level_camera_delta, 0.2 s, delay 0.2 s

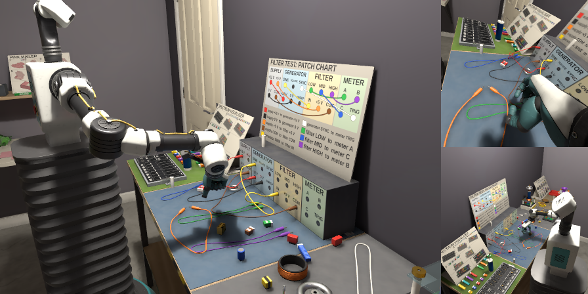R -66 536 1076, -26 96 10, 26 -3 97, 10, tips 18 29 107, 18 65 108, 6 43 74, -10 40 66, -21 40 60. Base. Camera 637, -1 32 95, 100 3 0

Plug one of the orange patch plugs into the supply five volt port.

R502501499500500500499t500500500i500499500m500500500r500500499l500500500 B536546498
